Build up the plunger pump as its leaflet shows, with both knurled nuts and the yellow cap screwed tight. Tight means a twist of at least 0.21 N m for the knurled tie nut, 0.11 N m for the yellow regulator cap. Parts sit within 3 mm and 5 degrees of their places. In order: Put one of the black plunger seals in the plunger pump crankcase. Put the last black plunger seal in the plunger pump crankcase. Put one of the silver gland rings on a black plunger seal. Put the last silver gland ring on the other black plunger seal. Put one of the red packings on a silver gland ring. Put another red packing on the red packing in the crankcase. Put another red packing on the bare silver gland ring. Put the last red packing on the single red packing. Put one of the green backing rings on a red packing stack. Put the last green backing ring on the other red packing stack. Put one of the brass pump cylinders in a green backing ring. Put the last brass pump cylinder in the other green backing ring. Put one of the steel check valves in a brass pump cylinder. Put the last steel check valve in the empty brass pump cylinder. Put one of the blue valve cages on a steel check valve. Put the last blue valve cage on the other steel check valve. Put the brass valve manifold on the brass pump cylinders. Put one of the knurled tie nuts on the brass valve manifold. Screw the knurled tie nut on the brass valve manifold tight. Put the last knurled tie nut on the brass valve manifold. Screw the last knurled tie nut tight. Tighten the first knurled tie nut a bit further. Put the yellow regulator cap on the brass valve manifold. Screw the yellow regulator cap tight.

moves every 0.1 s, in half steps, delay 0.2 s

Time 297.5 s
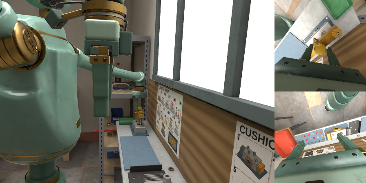C509 R483516331499600501490499600110e420434308 L503580569500600502566499575047e434507556

L500498500500394500500
L500498500499396498500
L499500498499394498500
L497500499497394499500
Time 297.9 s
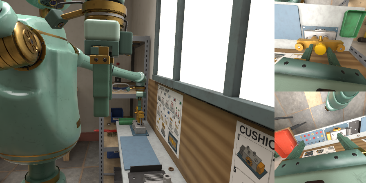C509 R483516331499600501490499600110e420434308 L503580569499600502492498600047e434506556

L500498500497394499500
L500498500500394500500e503490501
L500500500500394500500
L498500501499402498500
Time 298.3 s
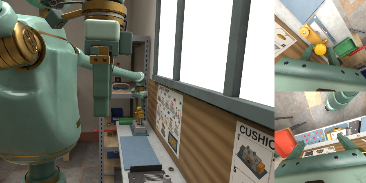C509 R483516331499600501490499600110e420434308 L503580569500600501423499564047e434506556

L497500499499438498500
hold
L500498500
hold
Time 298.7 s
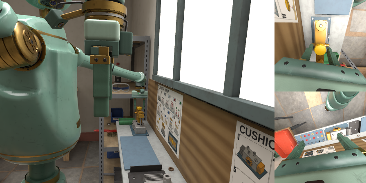C509 R483516331499600501490499600110e420434308 L503580569500600502400500503047e434504557

L500500500500508500460
L500500500500544500460
L500498500501584502460
L500498500501602502490
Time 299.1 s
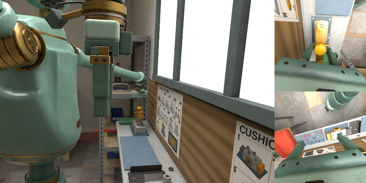C509 R484516331499600501490499600110e420434308 L503580569500600502400500504045e434504557

L500498500501606502490
L500498500501606502490
L500498500503608501500
L500498500503608501500e504498500
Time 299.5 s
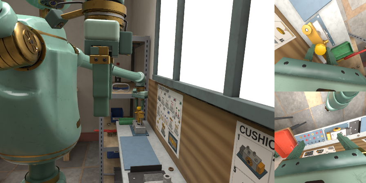C509 R483516331499600501490499599110e420434308 L503580569500600501426499567036e434505557

L500498500503606501500
L502498499504606500500
L502498499504608500500
L500498500503612501490
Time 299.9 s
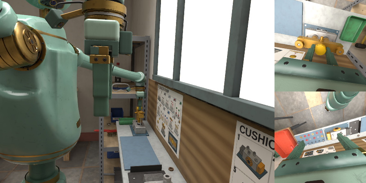C509 R483516331499600501490499600110e420434308 L503580569500600500497500600036e434506556

L499498498501612502490
L500500500501610502490
L500500500502610499500
L500500500502608499490
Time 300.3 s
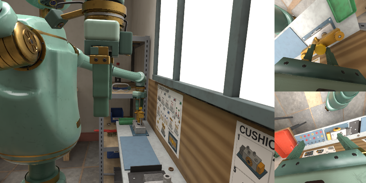C509 R483516331499600501490499600110e420434308 L503580569499600501569500572038e434507556

L500500500502610499490
L500500500502610499490e496498502
L500500500502604499463
L500498500502566499500
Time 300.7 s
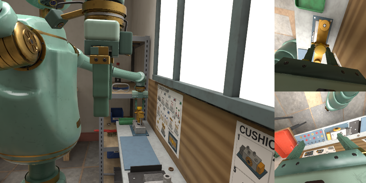C509 R483516331499600501490499600110e420434308 L503580569499600501600501500037e434508556

hold
hold
hold
hold
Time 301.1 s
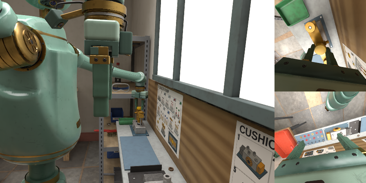C509 R483516331499600501490499600110e420434308 L503580569499600501589501454036e434508556

L501498502500548500500
L501498502500584500500
L499498498500566500500
L499500498
hold
